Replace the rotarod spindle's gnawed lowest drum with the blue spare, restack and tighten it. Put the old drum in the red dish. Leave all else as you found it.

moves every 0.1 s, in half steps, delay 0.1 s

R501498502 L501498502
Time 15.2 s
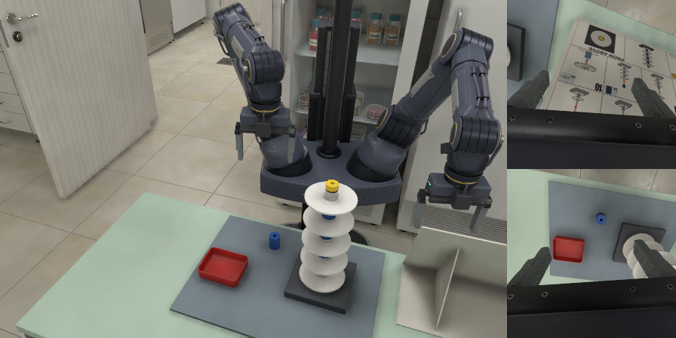C534 R505638459500600500599500487110e485576535 L603658418500600500599500487110e626583491

E508491
E527469
E545448
E551441
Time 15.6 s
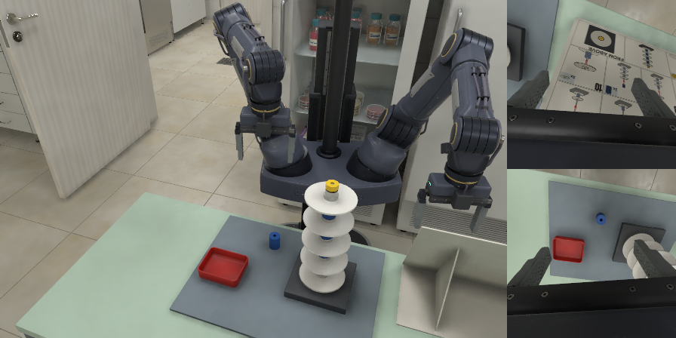C534 R505638459500600500599500487110e485576535 L603658418500600500599500487110e626583491

E539455
hold
hold
hold
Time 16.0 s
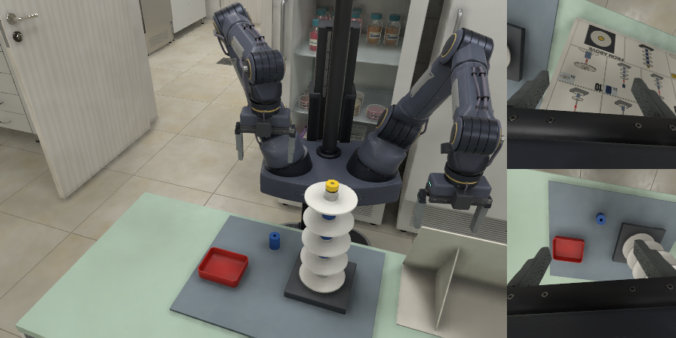C534 R505638459500600500599500487110e485576535 L603658418500600500599500487110e626583491

hold
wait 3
R500494502e500494498 L500492502e500494498
R500480502e500482498 L500480502e500482498
R500466502e500466500 L500466502e500468498
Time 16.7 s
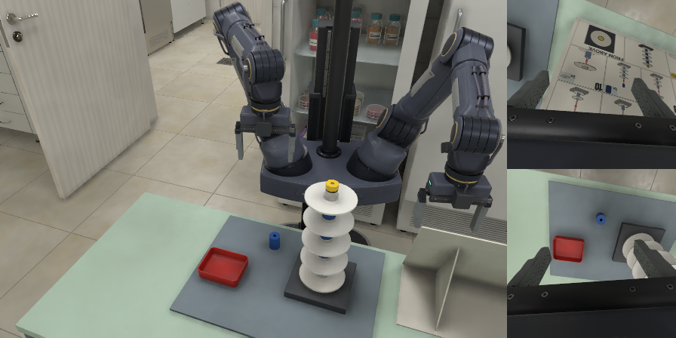C534 R505637459500600500599500487110e485576535 L603657418500600500599500487110e626583491

R500454502e500458500 L500454502e500458498
R500446502e500456500 L500446502e498456500
R498448502e500458500 L498448502e498458500
R500454502e500458498 L500454502e500458500
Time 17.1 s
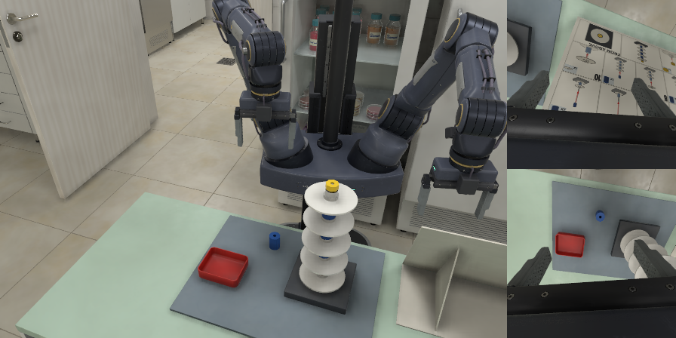C534 R505627459500600500599500487110e485568535 L603647418500600500599500487110e626575492

R500458502e500458498 L500456502e500460498
R500458502e502458498 L500458502e500460498
R500458502e500458500 L500458502e500458498
R500458502e500458498 L500458502e500460498
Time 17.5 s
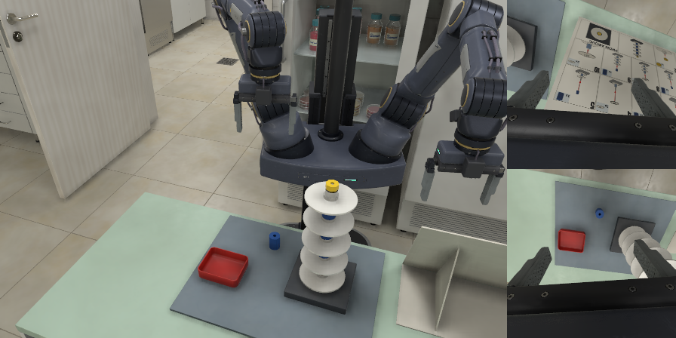C534 R505617459500600500599500487110e485559535 L603637418500600500599500487110e626565492

R500458502e500458498 L500458502e500458498
R500456502e500456498 L500456502e500458498
R501458504e500458500 L500458502e500458498
R500464502e500458498 L500464502e500458498
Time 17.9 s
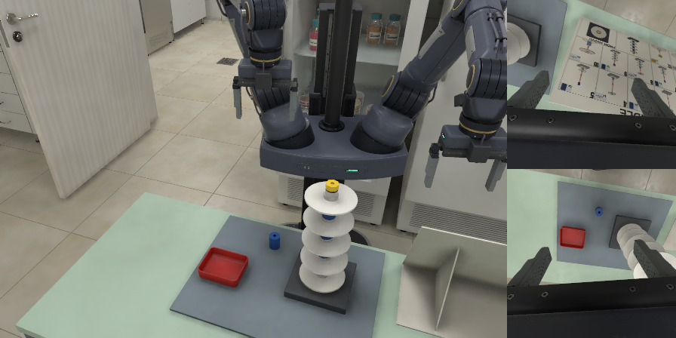C534 R505608459500600500599500487110e485549535 L603628418500600500599500487110e626556492

R500478502e500468498 L500478502e499468496
hold
hold
hold
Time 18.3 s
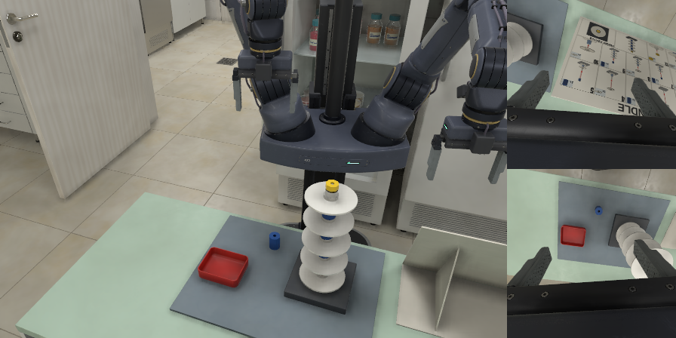C534 R505605459500600500599500487110e485543535 L603625418500600500599500487110e626550491

hold
hold
B498499497
B491495484
B480489467
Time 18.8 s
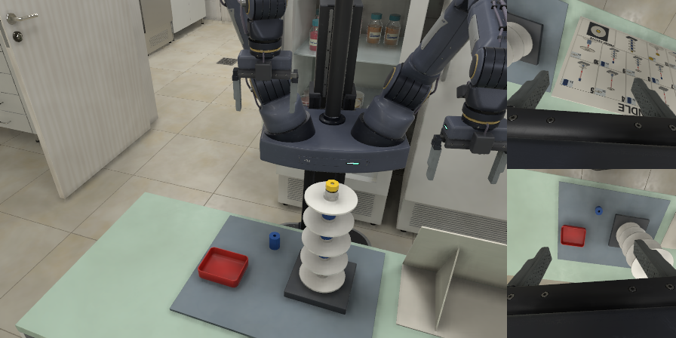C534 R505605459500600500599500487110e485543536 L603625418500600500599500487110e626550491

R496498509 B471484453
B468482447
B471484451
B479489464
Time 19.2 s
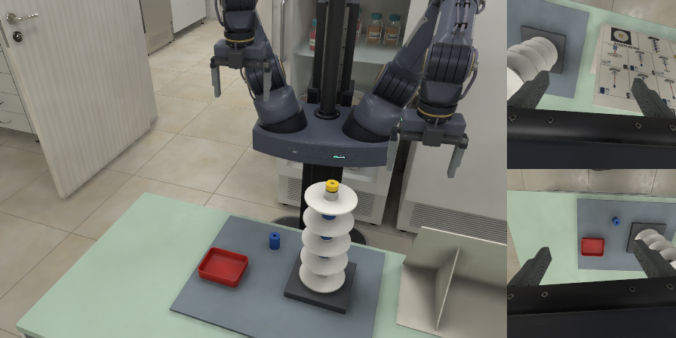C534 R489604480500600500597500474110e479543558 L581624427500600500597500474110e614550496

B490495483
hold
hold
hold
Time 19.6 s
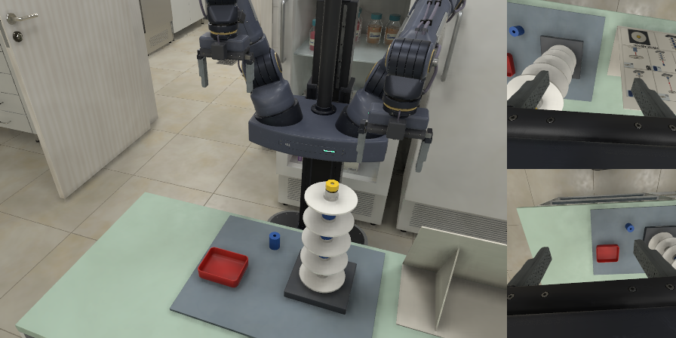C534 R482605491500600500595500468110e477543569 L570625431500600500595500468110e607550498

hold
hold
hold
hold
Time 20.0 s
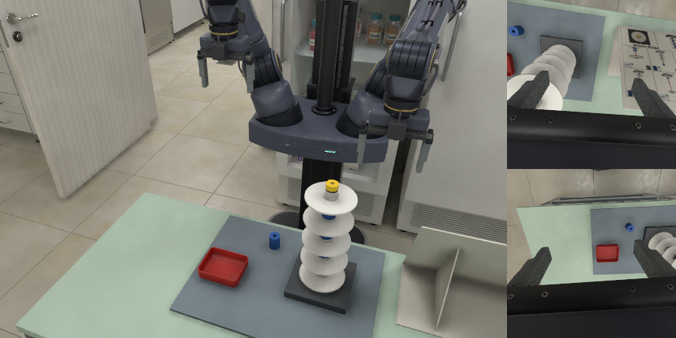C534 R482605491500600500595500468110e477543569 L570625431500600500595500468110e607550498

R512504493491510493460 L491494499500516500460
R526508484482524486460 L479490495500534500460
R538512475474540476460 L474490495500552500460
R547514467468550467500 L474490493500566500460
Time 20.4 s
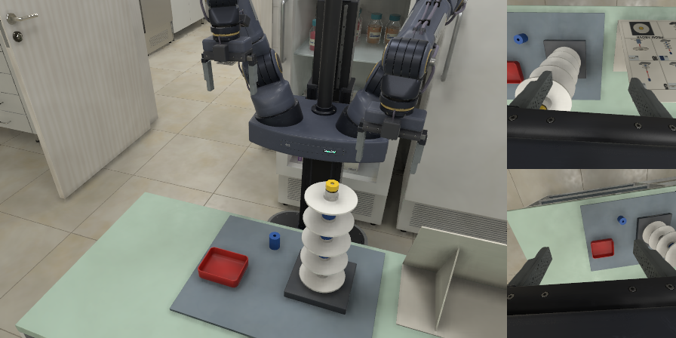C534 R486606488507599491590490458102e477543571 L568624430500600500588500453094e606551497

R554516462468556461460 L474490493500574500461
R556516461471558458463 L474490495500576500500
R554514462477560455500 L474490493500574500500
R552514463480560454500 L474490493500574500500
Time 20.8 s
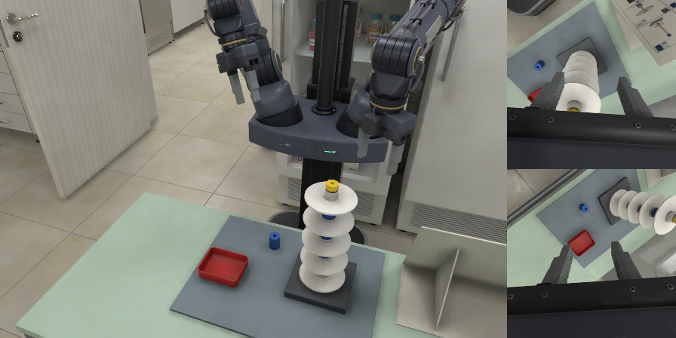C534 R497610480525590464558456431044e477543577 L562622428500600500551500414063e605553493

R553514465483558451500 L474490493500574500500
R551514465487556449500 L476492494500574500500
R551514465491556448500 L474494493499576503500
R551514465493556447500 L474496493501576502500
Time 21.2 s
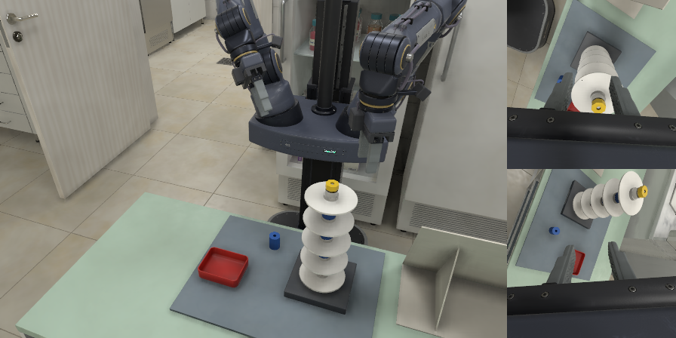C534 R507613472534574442506437422043e477543579 L556620426500600500497500400048e603556489

R549514466495554448500 L474496493500574500500
R547514467498552449500 L474498493498574501500
R550516468500550449500 L474500493498576501500
R548516469498548451500 L474502493500574500500
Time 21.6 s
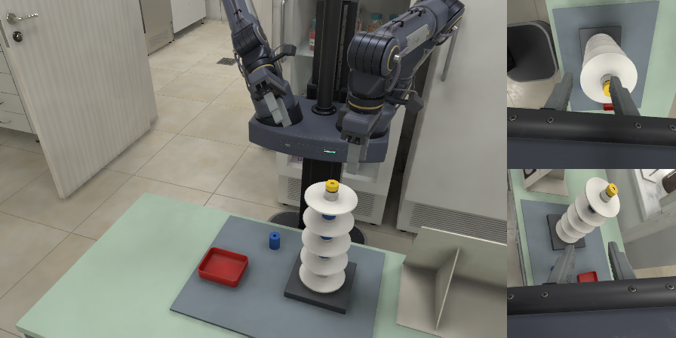C534 R518617464534560427453444432043e478543573 L550620424500600500445500417048e600560485

R546516469498548451500 L472504494500574500500
R544514470498548456500 L474504493500574500500
R544516470498546456500 L474506495500574500500
R544516470497546458500 L474508495500572500500
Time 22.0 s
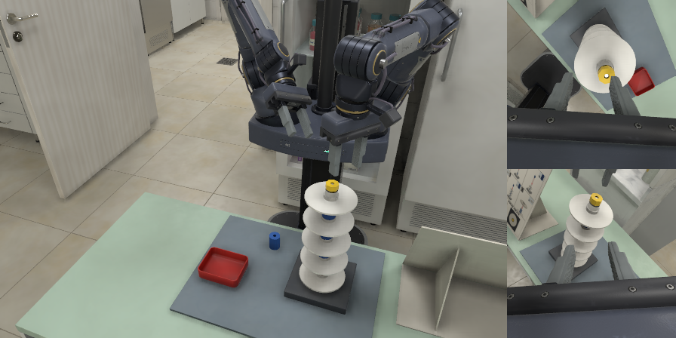C534 R527621457524549416416467457043e480543560 L544621422500600501409501459048e597564481

R540516470493546460500 L476508494498558501500
R541516472490546463500 L479508495498542501500
R532512477491538471500 L487504499501524502500
R524508484492526479500 L494502500
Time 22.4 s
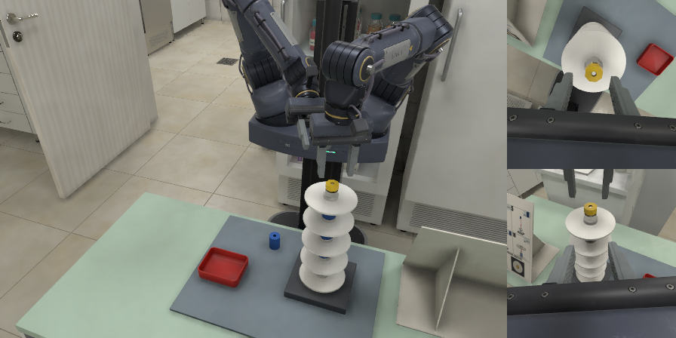C534 R536625450508540409401494489043e486547542 L539623421500600500400500497048e593567478

R512502493494514490500
hold
hold
hold
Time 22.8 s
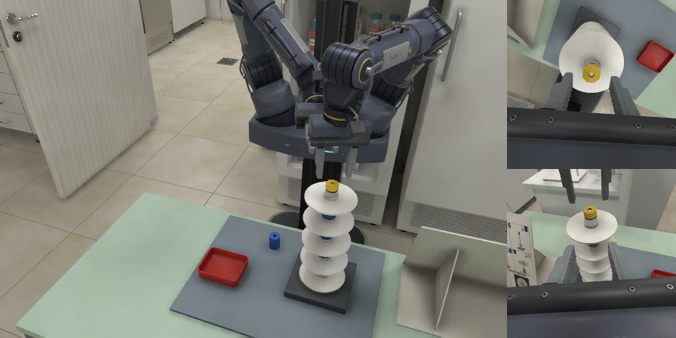C534 R538626448502537407400500498043e491549534 L539623420500600501400500498048e593568477

hold
hold
R499496503 L501496504
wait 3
L500516504
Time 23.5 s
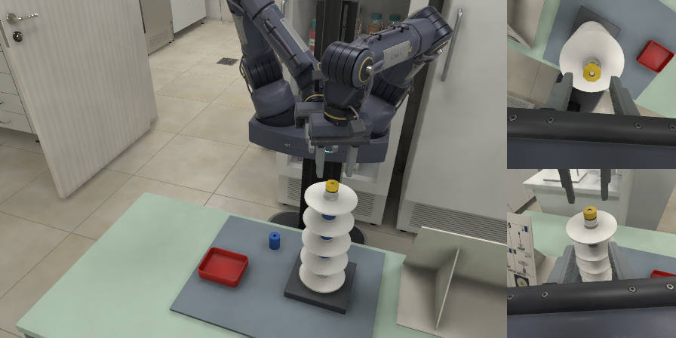C534 R538625449502537407400500498043e491549535 L539623421500600500400500498048e593568477

L500534504497500499500
L499538503
L499530503
L499518503
